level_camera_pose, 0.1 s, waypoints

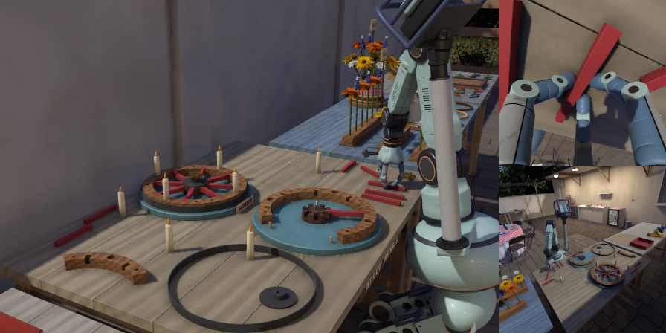R 515 738 1860, 0 100 0, 58 0 82, 21, tips 0 -19 147, 14 9 147, -17 10 146. Base. Camera 753, 0 34 94, 100 -1 0
R629684715500600500558500582021t500500500i500500500m500500500 B500500500

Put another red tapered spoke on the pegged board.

R629684715500600500558500581015t500505499i497497498m504497499
